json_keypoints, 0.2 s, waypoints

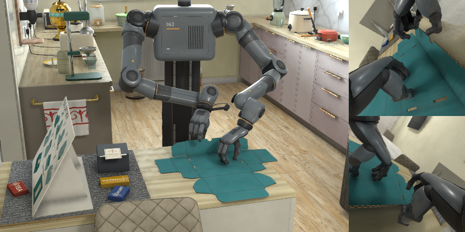R 447 42 942, 26 -16 -95, 88 -36 30, 28, tips 18 16 107, 27 77 109, 6 44 75, -13 40 67. L 524 157 900, 7 2 -100, -37 93 0, 36, tips 17 -21 124, 26 -74 125, 6 -73 124, -15 -73 121. Base. Camera 2188 -129 1686, -94 4 -34, 4 100 0
{"right": {"points": [415.9, 61.3, 1056.1, 426.0, 50.9, 934.7, 468.1, 33.8, 949.0], "thumb": [18.4, 16.2, 107.3], "index": [26.7, 76.6, 108.6], "middle": [5.6, 44.0, 74.6], "ring": [-13.1, 40.4, 66.9]}, "left": {"points": [516.4, 153.8, 1019.4, 513.9, 182.7, 899.6, 534.9, 130.4, 899.8], "thumb": [17.3, -20.7, 123.8], "index": [26.0, -74.1, 124.6], "middle": [5.6, -73.0, 124.4], "ring": [-14.9, -73.4, 121.1]}, "base": [0.0, 0.0, 0.000]}

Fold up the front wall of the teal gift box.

{"right": {"points": [435.7, 56.0, 1052.7, 456.5, 47.5, 932.6, 497.1, 32.9, 949.6], "thumb": [20.9, 15.8, 106.4], "index": [26.9, 76.7, 108.7], "middle": [5.6, 44.1, 74.7], "ring": [-13.2, 40.4, 67.0]}, "left": {"points": [517.3, 152.3, 1004.2, 511.8, 186.1, 885.0, 534.8, 127.7, 883.9], "thumb": [16.4, -19.8, 123.1], "index": [27.1, -84.5, 126.1], "middle": [5.6, -72.4, 124.1], "ring": [-15.4, -73.8, 121.1]}}
